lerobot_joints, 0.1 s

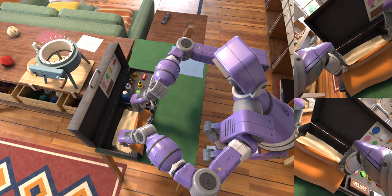R joints 134 11 -94 88 -119 81 -95, 605 64 99, 1 4 -100, 100 -7 1, 0, tips 16 31 123, 20 45 124, 6 46 124, -12 47 122. L joints -35 123 71 100 75 -55 46, 617 243 99, 0 -5 -100, -100 7 0, 0, tips 16 -33 124, 21 -46 124, 4 -45 125, -13 -47 122. Torso joints 271. Base. Camera 415 606 1096, 13 -53 -84, -98 -18 -4
{"right_j1.pos": 133.5, "right_j2.pos": 11.1, "right_j3.pos": -93.6, "right_j4.pos": 87.9, "right_j5.pos": -119.5, "right_j6.pos": 80.9, "right_j7.pos": -95.5, "right_grip.pos": 0, "right_thumb_x.pos": 15.9, "right_thumb_y.pos": 31.4, "right_thumb_z.pos": 123.5, "right_index_x.pos": 20.4, "right_index_y.pos": 44.8, "right_index_z.pos": 123.7, "right_middle_x.pos": 6.0, "right_middle_y.pos": 45.5, "right_middle_z.pos": 124.2, "right_ring_x.pos": -12.3, "right_ring_y.pos": 47.3, "right_ring_z.pos": 121.7, "left_j1.pos": -35.2, "left_j2.pos": 122.7, "left_j3.pos": 70.8, "left_j4.pos": 100.2, "left_j5.pos": 75.4, "left_j6.pos": -55.3, "left_j7.pos": 46.4, "left_grip.pos": 0, "left_thumb_x.pos": 15.7, "left_thumb_y.pos": -33.1, "left_thumb_z.pos": 123.8, "left_index_x.pos": 21.5, "left_index_y.pos": -46.2, "left_index_z.pos": 124.3, "left_middle_x.pos": 4.1, "left_middle_y.pos": -44.9, "left_middle_z.pos": 124.5, "left_ring_x.pos": -12.5, "left_ring_y.pos": -47.0, "left_ring_z.pos": 121.7, "t1.pos": 271.4, "forward.pos": 0.0, "left.pos": 0.0, "turn_left.pos": 0.0}

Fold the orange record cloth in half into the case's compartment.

{"right_j1.pos": 132.2, "right_j2.pos": 10.5, "right_j3.pos": -94.3, "right_j4.pos": 85.3, "right_j5.pos": -120.5, "right_j6.pos": 78.9, "right_j7.pos": -96.6, "right_grip.pos": 0, "right_thumb_x.pos": 19.7, "right_thumb_y.pos": 64.3, "right_thumb_z.pos": 108.9, "right_index_x.pos": 18.5, "right_index_y.pos": 26.3, "right_index_z.pos": 114.1, "right_middle_x.pos": 4.8, "right_middle_y.pos": 36.5, "right_middle_z.pos": 118.8, "right_ring_x.pos": -12.3, "right_ring_y.pos": 47.2, "right_ring_z.pos": 121.7, "left_j1.pos": -36.7, "left_j2.pos": 124.4, "left_j3.pos": 70.2, "left_j4.pos": 97.5, "left_j5.pos": 74.9, "left_j6.pos": -53.2, "left_j7.pos": 46.1, "left_grip.pos": 0, "left_thumb_x.pos": 19.6, "left_thumb_y.pos": -68.0, "left_thumb_z.pos": 107.6, "left_index_x.pos": 18.0, "left_index_y.pos": -27.7, "left_index_z.pos": 114.7, "left_middle_x.pos": 5.2, "left_middle_y.pos": -36.0, "left_middle_z.pos": 119.3, "left_ring_x.pos": -12.5, "left_ring_y.pos": -47.0, "left_ring_z.pos": 121.7, "t1.pos": 271.4, "forward.pos": -0.3, "left.pos": 0.0, "turn_left.pos": 0.0}
